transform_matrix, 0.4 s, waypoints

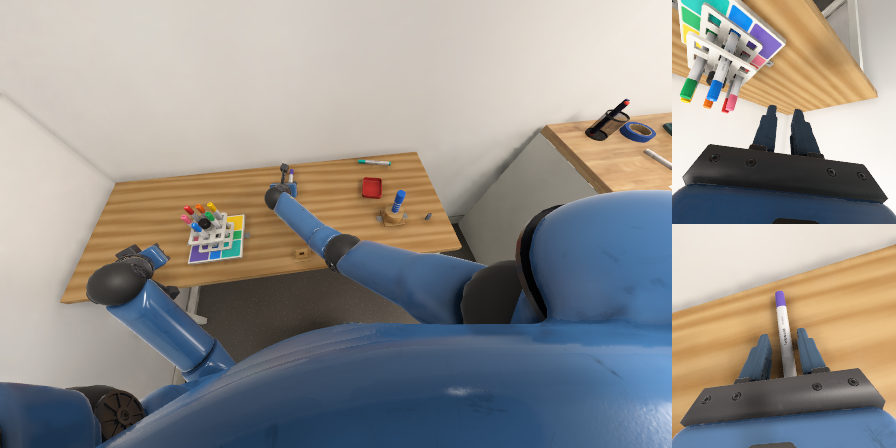R 749 5 23, 76 -20 -62, -25 -97 0, 38. L 454 390 187, 64 29 -71, -42 91 0, 23. Base. Camera 96 -18 742, 50 -14 -86, -27 -96 0
right matrix: 0.595 -0.252 0.763 0.749 -0.156 -0.968 -0.198 0.005 0.788 -0.001 -0.616 0.023; gripper: 0.038
left matrix: -0.644 -0.420 0.640 0.454 -0.301 0.908 0.293 0.390 -0.704 -0.004 -0.711 0.187; gripper: 0.023
base: 0.000 0.000 0.000

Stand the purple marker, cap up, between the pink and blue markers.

right matrix: 0.597 -0.244 0.764 0.750 -0.150 -0.970 -0.192 0.004 0.788 0.000 -0.616 0.022; gripper: 0.000
left matrix: -0.644 -0.420 0.640 0.453 -0.301 0.908 0.293 0.390 -0.704 -0.004 -0.710 0.188
